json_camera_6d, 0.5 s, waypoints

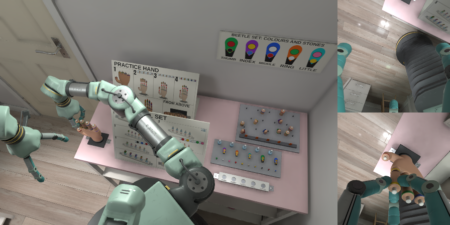R -410 40 1127, 5 55 83, 97 19 -18, 12, tips 0 -13 145, 13 8 146, -12 8 146. L -414 137 828, 8 49 87, 77 -58 25, 142, tips 0 82 147, 71 -41 147, -71 -41 147. Base. Camera 1149, -8 -49 -87
{"right": {"position": [-0.410, 0.040, 1.127], "rotation": [0.254, -0.812, 0.526, 0.966, 0.186, -0.179], "gripper": 0.012, "thumb": [0.000, -0.013, 0.145], "index": [0.013, 0.008, 0.146], "middle": [-0.012, 0.008, 0.146]}, "left": {"position": [-0.414, 0.137, 0.828], "rotation": [-0.628, -0.650, 0.428, 0.774, -0.580, 0.254], "gripper": 0.142, "thumb": [0.000, 0.082, 0.147], "index": [0.071, -0.041, 0.147], "middle": [-0.071, -0.041, 0.147]}, "base": [0.000, 0.000, 0.000]}

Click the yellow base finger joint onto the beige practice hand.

{"right": {"position": [-0.410, 0.039, 1.128], "rotation": [0.254, -0.811, 0.527, 0.966, 0.183, -0.183], "gripper": 0.017, "thumb": [0.000, 0.009, 0.132], "index": [-0.017, -0.010, 0.122], "middle": [0.019, -0.009, 0.122]}, "left": {"position": [-0.415, 0.137, 0.829], "rotation": [-0.628, -0.650, 0.428, 0.774, -0.580, 0.254], "gripper": 0.142, "thumb": [0.000, 0.082, 0.147], "index": [0.071, -0.041, 0.147], "middle": [-0.071, -0.041, 0.147]}, "base": [0.000, 0.000, 0.000]}
